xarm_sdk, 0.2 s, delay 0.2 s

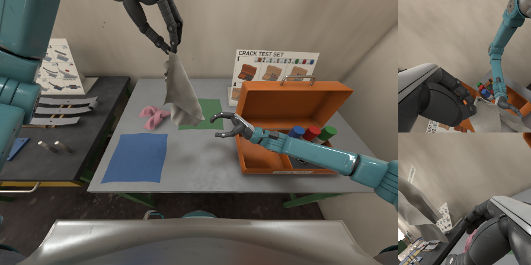R 432 -62 1009, -21 98 -6, 97 22 13, 50, tips 15 15 124, 21 79 125, 4 79 125. L 451 67 1272, -3 -34 -94, 8 94 -34, 0, tips 18 -43 123, 22 -57 125, 4 -53 124. Base. Head 0 54. Camera 126 0 1399, 58 0 -81, 0 -100 0
right.set_servo_cartesian([431.6, -62.5, 1009.3, 113.5, -81.5, 168.9])
right.set_gripper_position(440)
right.move_thumb(15.2, 14.5, 124.2)
right.move_index(21.0, 79.3, 125.3)
right.move_middle(4.4, 79.1, 125.0)
left.set_servo_cartesian([450.6, 66.9, 1271.7, -160.0, -0.2, 174.9])
left.set_gripper_position(0)
left.move_thumb(18.0, -42.8, 122.8)
left.move_index(22.2, -57.4, 125.4)
left.move_middle(4.2, -53.3, 124.3)
base.move(0.0, 0.0, 0.0)
head.move(0.1, 54.3)

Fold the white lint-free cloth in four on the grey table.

right.set_servo_cartesian([445.2, -30.7, 1021.9, 66.0, -78.8, 221.1])
right.set_gripper_position(442)
right.move_thumb(15.3, 14.3, 124.2)
right.move_index(21.0, 79.4, 125.3)
left.set_servo_cartesian([450.7, 67.2, 1271.6, -160.0, -0.2, 174.9])
left.set_gripper_position(5)
left.move_thumb(18.2, -63.0, 113.5)
left.move_index(20.3, -40.6, 118.1)
left.move_middle(4.6, -47.3, 121.3)
